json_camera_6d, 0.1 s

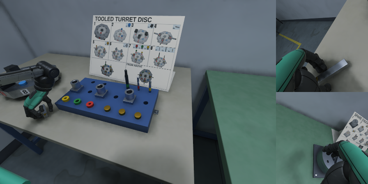R 475 -12 100, 4 76 65, 67 -50 55, 96, tips 15 -12 123, 21 106 124, 4 106 125, -13 107 122, -28 104 102. L -446 97 557, 4 76 65, 76 -44 47, 32, tips 15 -23 124, 24 -71 126, 7 -71 125, -10 -40 66, -21 -39 60. Base. Head 17 32. Camera 384, -5 -76 -65
{"right": {"position": [0.475, -0.012, 0.100], "rotation": [-0.740, -0.413, 0.530, 0.671, -0.499, 0.548], "gripper": 0.096, "thumb": [0.015, -0.012, 0.123], "index": [0.021, 0.106, 0.124], "middle": [0.004, 0.106, 0.125], "ring": [-0.013, 0.107, 0.122], "little": [-0.028, 0.104, 0.102]}, "left": {"position": [-0.446, 0.097, 0.557], "rotation": [-0.648, -0.473, 0.597, 0.760, -0.444, 0.474], "gripper": 0.032, "thumb": [0.015, -0.023, 0.124], "index": [0.024, -0.071, 0.126], "middle": [0.007, -0.071, 0.125], "ring": [-0.010, -0.040, 0.066], "little": [-0.021, -0.039, 0.060]}, "base": [0.000, 0.000, 0.000], "head": [0.300, 0.555]}

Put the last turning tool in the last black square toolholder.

{"right": {"position": [0.475, -0.012, 0.100], "rotation": [-0.740, -0.412, 0.531, 0.671, -0.499, 0.548], "gripper": 0.096, "thumb": [0.015, -0.012, 0.123], "index": [0.021, 0.106, 0.124], "middle": [0.004, 0.106, 0.125], "ring": [-0.013, 0.107, 0.122], "little": [-0.028, 0.104, 0.102]}, "left": {"position": [-0.446, 0.098, 0.556], "rotation": [-0.648, -0.472, 0.597, 0.760, -0.444, 0.474], "gripper": 0.026, "thumb": [0.015, -0.028, 0.124], "index": [0.024, -0.066, 0.126], "middle": [0.007, -0.066, 0.125], "ring": [-0.010, -0.040, 0.066], "little": [-0.021, -0.039, 0.059]}, "base": [0.000, 0.000, 0.000], "head": [0.299, 0.555]}
